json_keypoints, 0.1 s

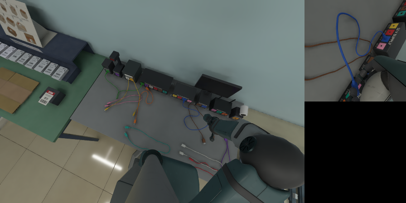R 285 507 111, 73 24 -64, -65 54 -53, 1, tips 18 35 106, 18 57 108, 7 45 62. Base. Head 107 69. Camera -76 227 903, -10 35 -93, 96 28 0
{"arm": {"points": [197.5, 477.5, 188.0, 292.0, 500.7, 117.0, 278.3, 512.3, 105.6], "thumb": [18.5, 34.8, 106.2], "index": [18.5, 56.8, 107.9], "middle": [6.7, 45.2, 62.4]}, "base": [0.0, 0.0, 0.000], "head": [1.860, 1.200]}

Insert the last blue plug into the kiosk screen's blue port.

{"arm": {"points": [176.9, 484.6, 169.2, 270.1, 522.1, 102.9, 256.0, 529.7, 90.4], "thumb": [18.5, 42.8, 102.2], "index": [20.4, 47.8, 102.9]}, "base": [0.0, 0.0, -0.001]}
